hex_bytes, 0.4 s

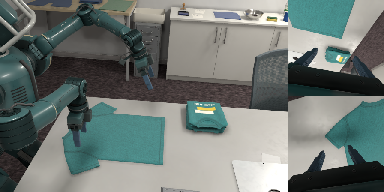R -210 682 844, 0 100 1, 8 -1 100, 70. L 50 605 1156, 39 92 -3, 8 0 100, 110. Base. Camera 1559, 2 51 86, 100 -3 0

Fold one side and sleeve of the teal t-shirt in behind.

8217E08428008008005C67C47DE8358077E2802000800800800
